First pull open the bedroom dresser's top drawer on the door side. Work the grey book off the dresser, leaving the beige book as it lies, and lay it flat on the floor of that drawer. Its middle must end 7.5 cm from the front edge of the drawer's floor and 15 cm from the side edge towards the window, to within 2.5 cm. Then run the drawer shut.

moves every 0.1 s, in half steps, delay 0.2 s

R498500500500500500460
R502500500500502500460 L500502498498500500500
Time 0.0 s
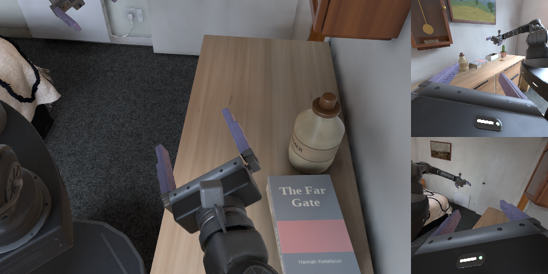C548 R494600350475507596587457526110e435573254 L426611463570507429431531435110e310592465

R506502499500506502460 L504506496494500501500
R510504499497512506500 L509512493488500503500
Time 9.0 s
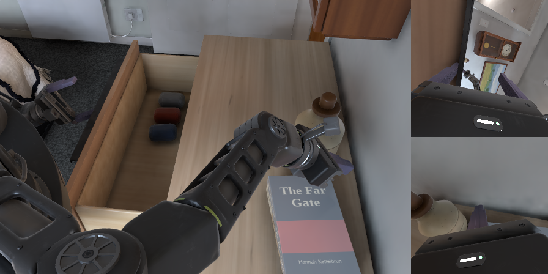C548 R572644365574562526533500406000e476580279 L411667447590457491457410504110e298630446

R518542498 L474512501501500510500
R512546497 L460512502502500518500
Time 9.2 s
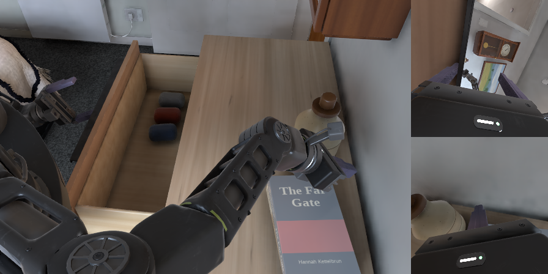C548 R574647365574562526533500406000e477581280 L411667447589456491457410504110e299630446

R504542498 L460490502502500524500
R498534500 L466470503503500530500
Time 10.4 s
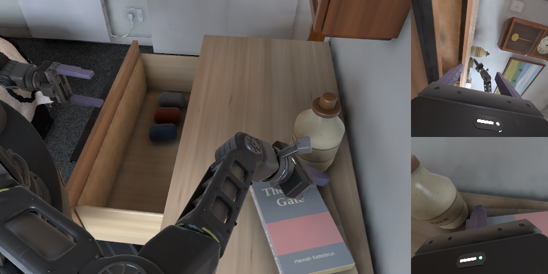C548 R562659371575561526533500406000e479593279 L428653435595498469497400498090e301597458

R458500518 L587494456504520504500
R462496516 L587494456502520504500
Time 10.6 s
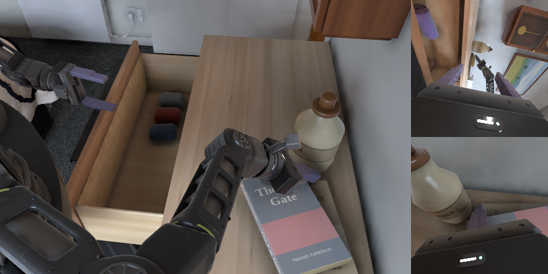C548 R557660373575561526533500406000e479593279 L438652430592500462499400497090e309601464

R471488513 L587492456504520504500
R481476510 L587494456504520504500
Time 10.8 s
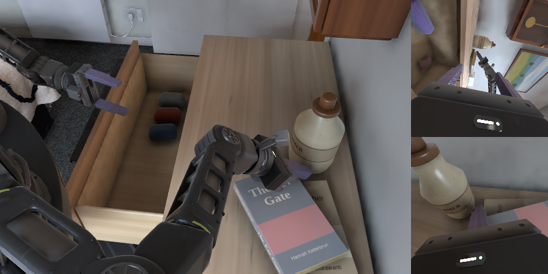C548 R553659375575561526533500406000e479594279 L447652425589502454500400496090e318603470

R490460503 L587494456504520504500
R499448494500500500540 L587492456504520504500e614496527
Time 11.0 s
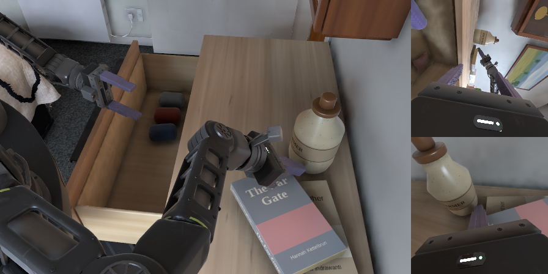C548 R551658376575561526533500406000e479593280 L455651421586503449501400495090e324604473

R498440482500498500540 L586494458504520504500e617492517
R495438469500498498540 L586494458504520504500e622482508
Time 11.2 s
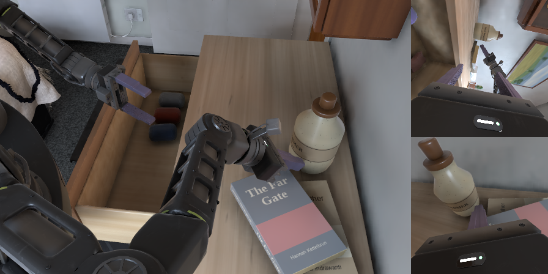C548 R551652376575561526533500406000e478589279 L467651415580506441502400494090e343604478

R493442451502496496540 L585494456504520504500
R488448437502494496540 L584494458504520504500
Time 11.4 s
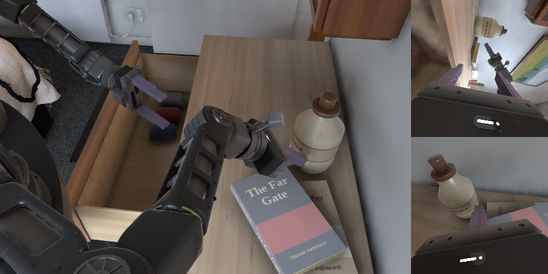C548 R550645372575561526534500406000e474583276 L477650410575508434503400492090e357602479

R483450426502494496540 L584494458504520504500
R481454422502494496540 L582496458504518504500
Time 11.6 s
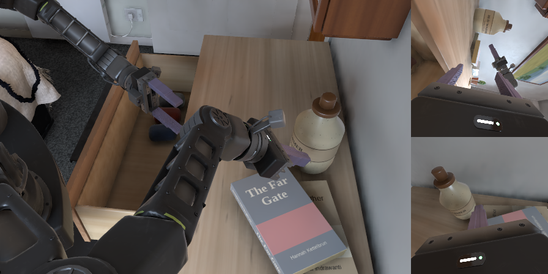C548 R549639365575560529536500407000e467578270 L486650405569510429504401491090e371599478

R482454420503494494540 L575500455504514504500e596498461
R481454422503494494540 L567504452504512504500
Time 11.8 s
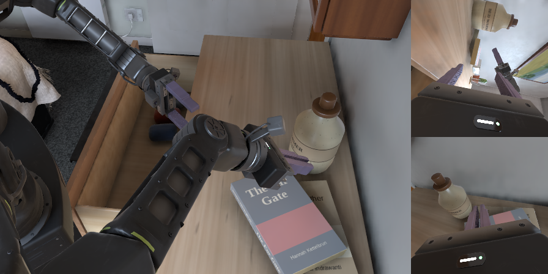C548 R547635359575559530537500407011e462576266 L493649402565511425505401490090e378597476

R481454422501494494540 L557510449
R481454422501494494540 L549516446500502500500
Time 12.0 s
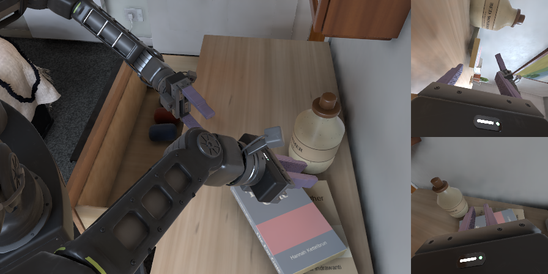C548 R545629348575557533540501408034e446570259 L504650395559513420506401488090e393597469

R483458430502496496540 L539518451500500500500
R485466442502496496540e427466503 L530516459
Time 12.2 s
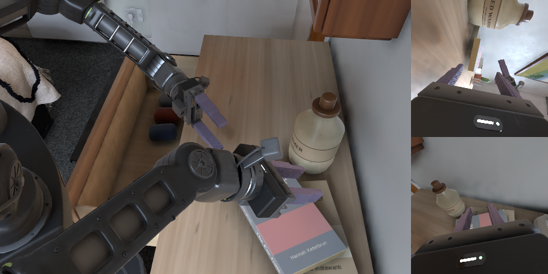C548 R544626342576555535542500409047e440568257 L508651390558514420506401488090e397598466

R490476459500496496540e451476505 L519512472
R495484473500498498540 L510506481
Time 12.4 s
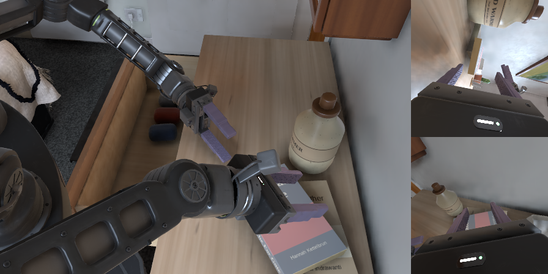C548 R541621333576554537544500410070e426561257 L513653384558514420506401488090e404602461

R495492487 L505502492
hold
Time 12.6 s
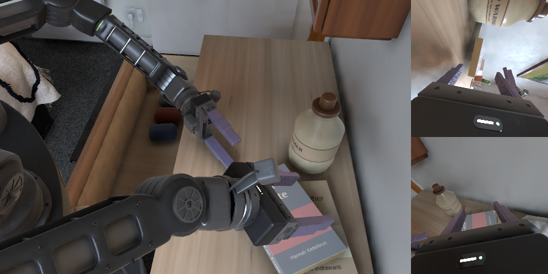C548 R541619330576553538545500410088e422558258 L515654382558514420506401488090e406603460

hold
R498498500
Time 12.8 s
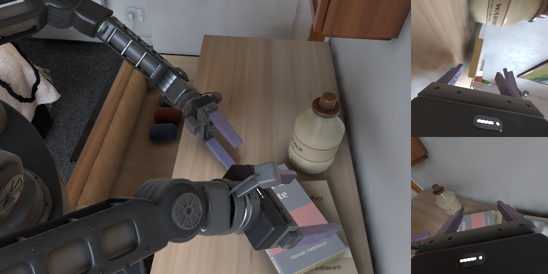C548 R541619329576553538545500410106e422558258 L515655381558514420506401488090e406603460

hold
hold
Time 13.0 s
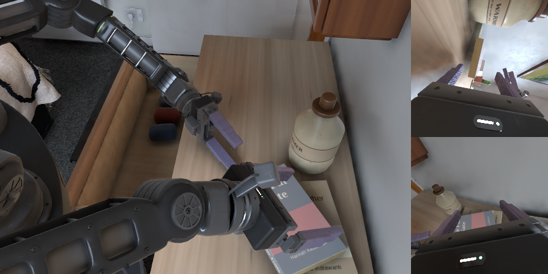C548 R541619329576553538544500410110e422558258 L515655381558514420506401488090e406603460

R496498502
hold
hold
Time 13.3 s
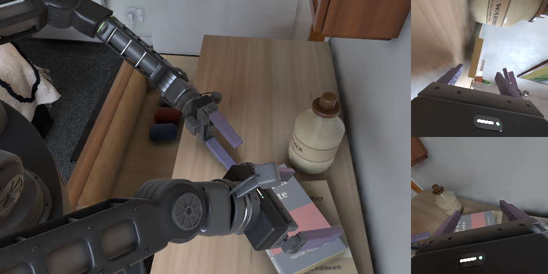C548 R541619329576553538544500410110e422558258 L515655381558514420506401487090e406603460

hold
L500498496
L505500490500502500500
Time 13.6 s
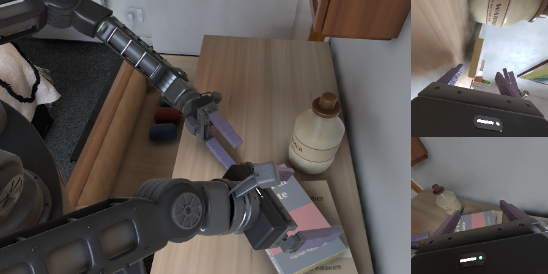C548 R541619329576553538544500410110e422558258 L515655381558514420506401487090e406603460

L510502483500504500500
L514502475
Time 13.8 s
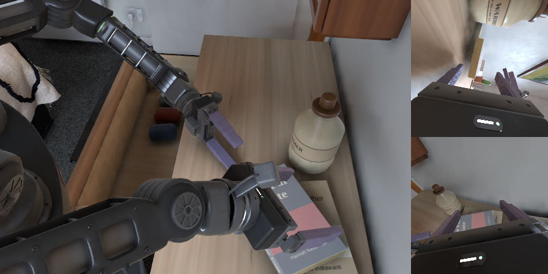C548 R541619329576553538544500410110e422558258 L516655380558514420506401487090e407603459

R498498502 L519502468500502500500
L524502464500504500500
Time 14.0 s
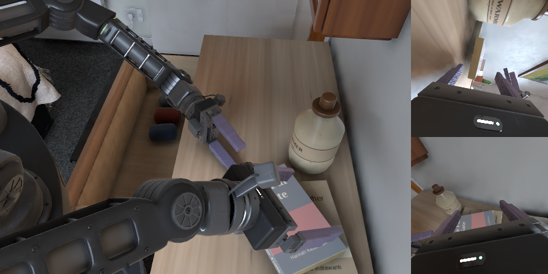C548 R541619329576553538544500410110e422558258 L517655378557514419506401487090e408604458

L524500462
L524498462
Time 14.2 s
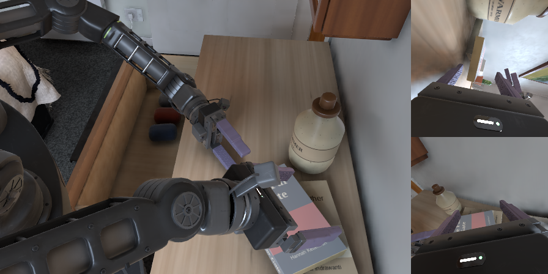C548 R541619330576553538544500410110e422558258 L520656374555514418506401487090e413605453

L524498464
L522498464
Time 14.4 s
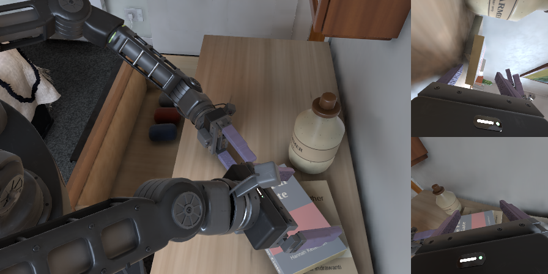C548 R541619330576553538544500410110e422558258 L523656369555514418506401487090e415606449

L519496468
L514494475
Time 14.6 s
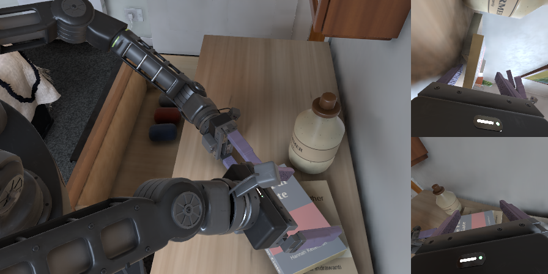C548 R541619330576553538544500410110e422558258 L526656365555514418506401487090e418606446

L509494485
L505496490
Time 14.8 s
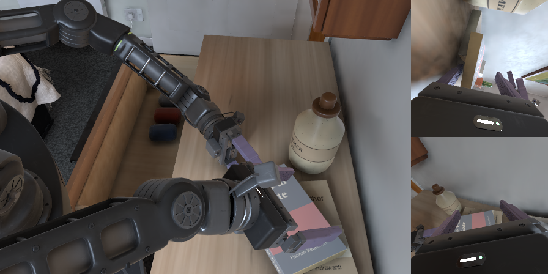C548 R541619330576553538544500410110e422558258 L528655362555514418506401487090e420607443

hold
hold
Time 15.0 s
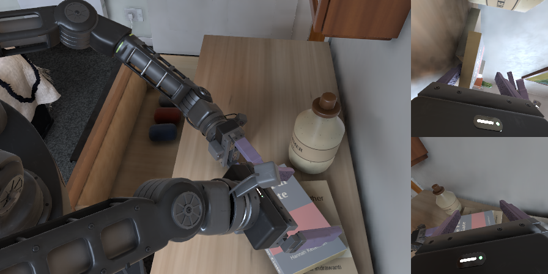C548 R541619330576553538544500410110e422558258 L529655361555514418506401487090e420607442

L498498500500500500460
L498498500500500500460
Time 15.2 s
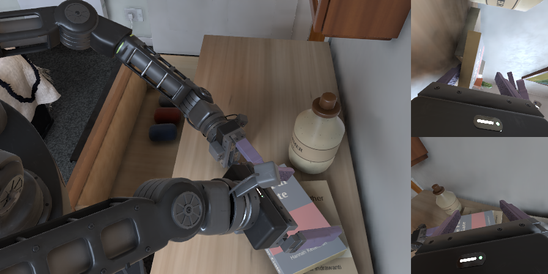C548 R541619330576553538544500410110e422558258 L529655361555514418506401487090e420607442

L498500500500500498460
hold
L496498502500500500460
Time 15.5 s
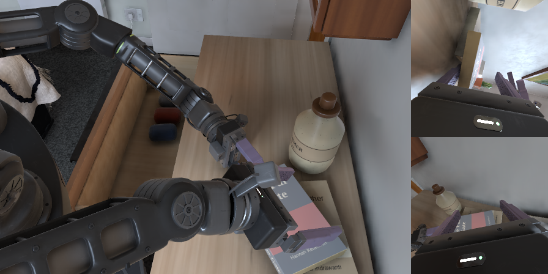C548 R541619330576553538544500410110e422558258 L529655361555514418506401487084e420607442

L496494502500500500460
L498496500500500500460
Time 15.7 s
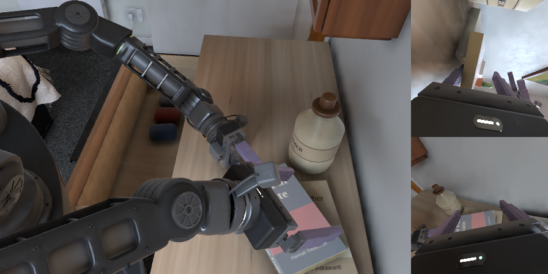C548 R541619330576553538544500410110e422558258 L529656361555514418506401487066e420607442

L498496500500500500460
L498498500500500500460
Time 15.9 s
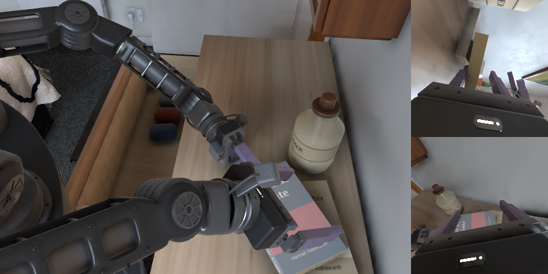C548 R541619330576553538544500410110e422558258 L529655361555514418506401487048e420607442

L498498500500500500461
hold
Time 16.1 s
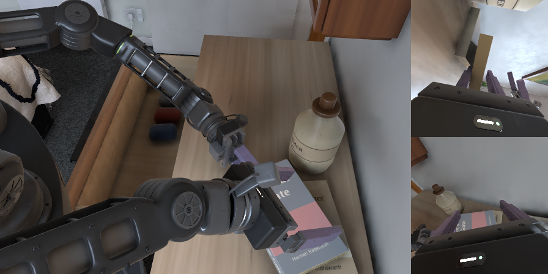C548 R541619330576553538544500410110e422558258 L529655361555514418506401487035e420607442

hold
hold
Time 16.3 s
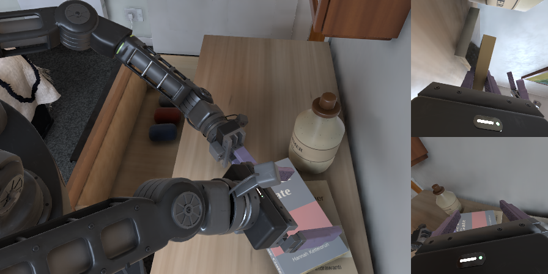C548 R541619330576553538544500410110e422558258 L529655361555513418505401488026e420607442

hold
L496492502
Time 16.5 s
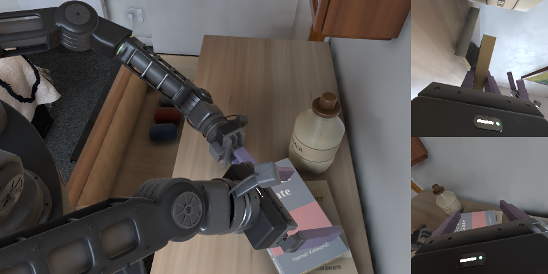C548 R541619330576553538544500410110e422558258 L529655361555513418505401488026e420608442

L494484501
L489472505e492484515
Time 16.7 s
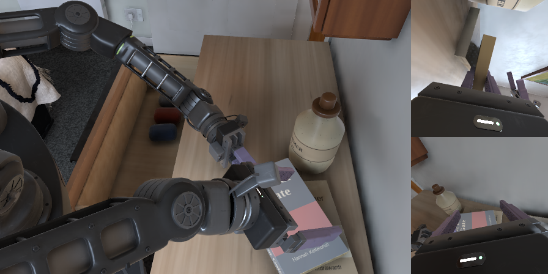C548 R541619330576553538544500410110e422558258 L529655361555514418506401487026e420607442

L481462508500502498500e486482525
L466460517502506498500
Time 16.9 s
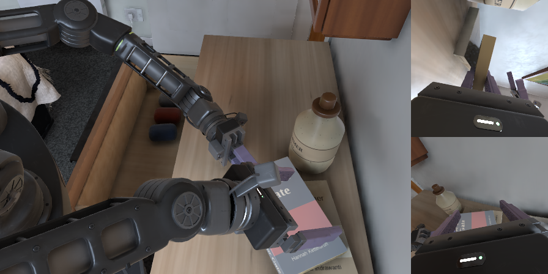C548 R541619330576553538544500410110e422558258 L528654361555515418507401486026e420606442

L449460527504510498500
L434470540506512499500
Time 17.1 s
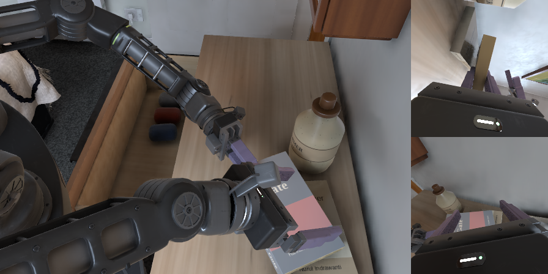C548 R541619330576553538545500410110e422558258 L526650362554516418507401485026e418603445

L421480547508514501500
L415484550510514501500
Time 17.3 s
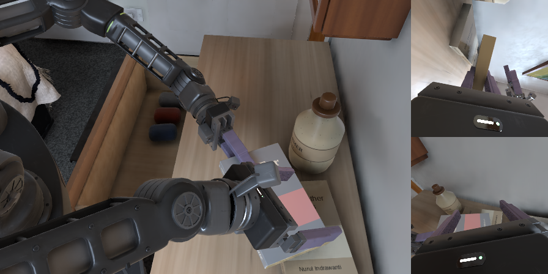C548 R541619330576553538545500410110e422558258 L518646367550520416506402480026e413594452

L412486554512516501500
L410486554512516499500
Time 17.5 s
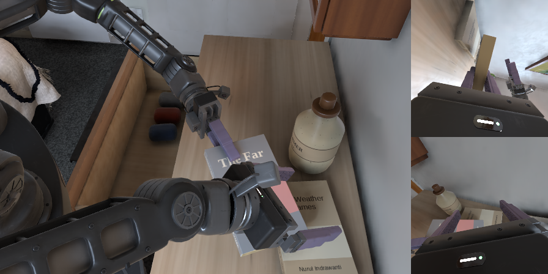C548 R541619330576553538545500410110e422558258 L511645371546524415506403477026e411590454

L412486554510516499500
L412488554510516501500e450456521
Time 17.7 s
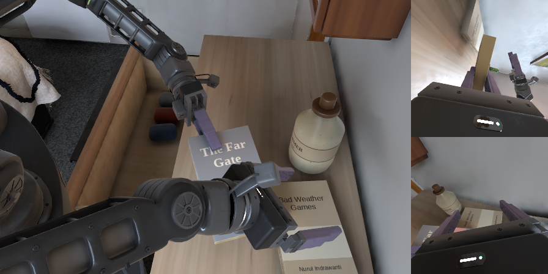C548 R541619330576553538544500410110e422558258 L499643379540530413505405469026e403579459

L412486554510516501500
L410486554510516501500
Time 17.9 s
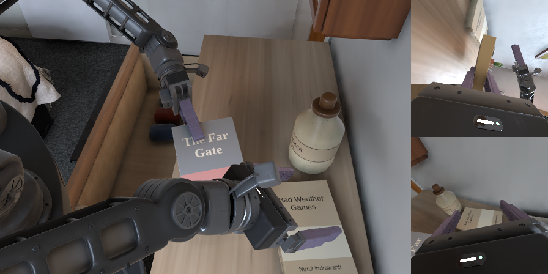C548 R541619330576553538544500410110e422558258 L492643384536533413504406466026e400576460

L410488556512516501500
L412488556512516501500
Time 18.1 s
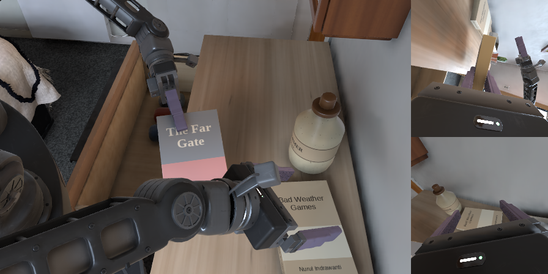C548 R541619330576553538545500410110e422558258 L480641391529539413502409460026e391567462

L412486556510516501500
L412486556510516501500e450466501
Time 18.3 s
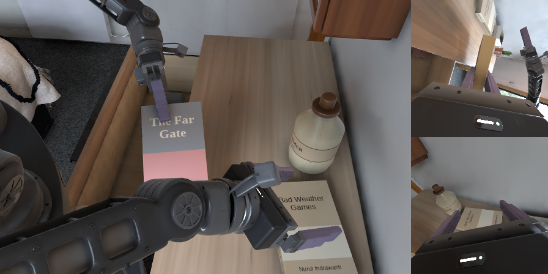C548 R541619330576553538545500410110e422558258 L473641396525543413501410455026e388564462

L414488554510516501500e452470499
L423490547508514501500e460472496
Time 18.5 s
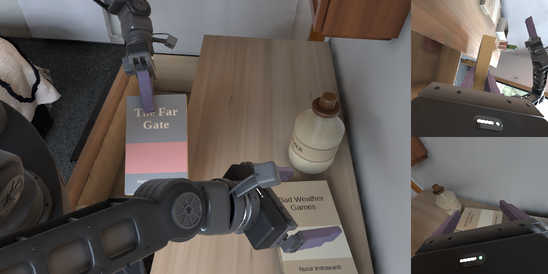C548 R541619330576553538544500410110e422558258 L463639402519548414499413451026e383559462

L436490540506512501500e466478495
L455490528504508500500
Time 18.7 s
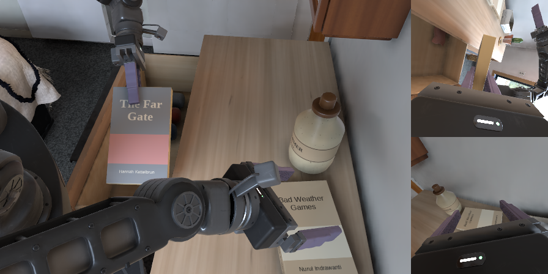C548 R541619330576553538544500410110e422558258 L454639408514552416497415447026e377555461

L472494517502504500500
L485496507500502500500
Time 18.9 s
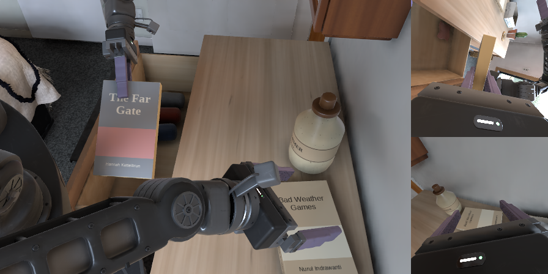C548 R541619330576553538544500410110e422558258 L447638412510555417495417444026e372551460

hold
hold
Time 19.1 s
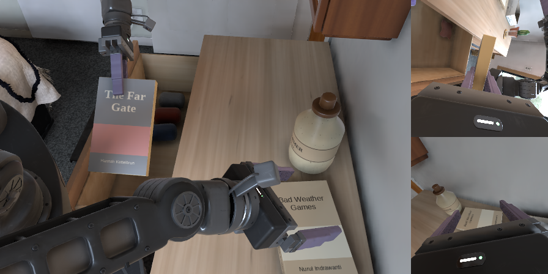C548 R541619330576553538544500410110e422558258 L446638413509556418495418444026e371551460

L498496500496500500500
hold
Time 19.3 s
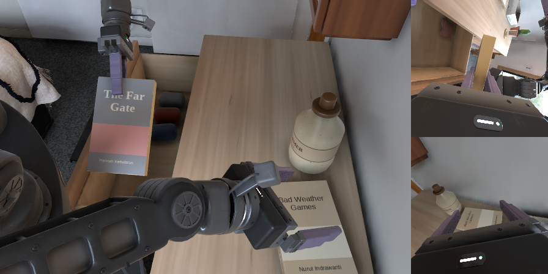C548 R541619330576553538544500410110e422558258 L446638413509556418495418443026e371550460

L498498500
L498504500502500498500
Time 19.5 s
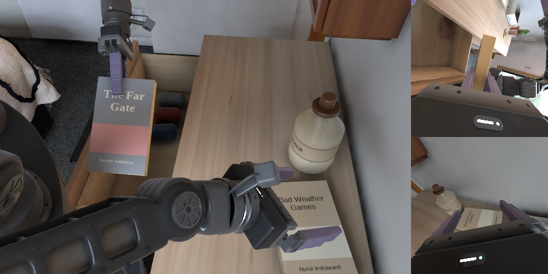C548 R541619330576553538544500410110e422558258 L446637413509555417495417444026e371551460

L494514495506500499500
L491526491512502499500
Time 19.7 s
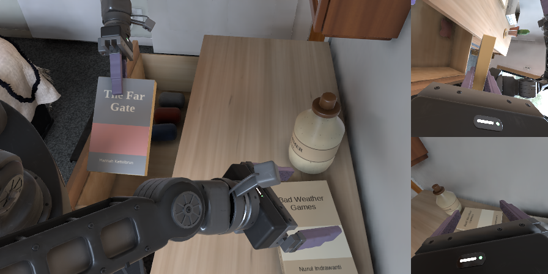C548 R541619330576553538544500410110e422558258 L446638413509556418494418443026e371551460

L491538489516502498500
L489550485522500496500
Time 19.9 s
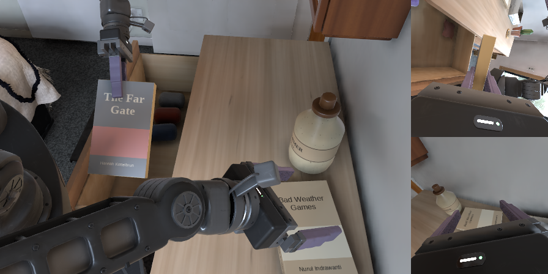C548 R541619330576553538544500410110e422558258 L445640413509559420494420440026e371550459

L486558483524500496500
L485564485522502498500
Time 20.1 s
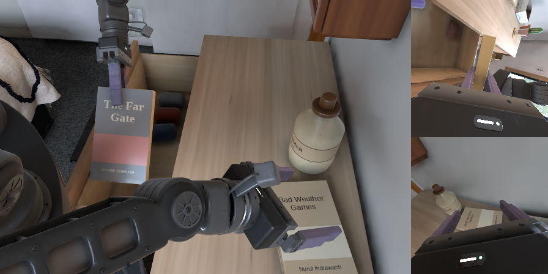C548 R541619330576553538544500410110e422558258 L444647411510568427493427432026e372548457

L487568487516502500500
L489572491508500499500e525528516
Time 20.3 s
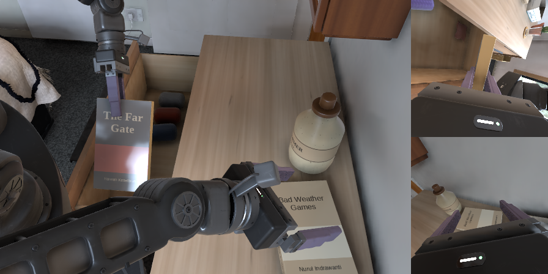C548 R541619330576553538544500410110e422558258 L443655409510574434492434425026e374547456

L489574493e526540525
L489576493500500500500e530548527
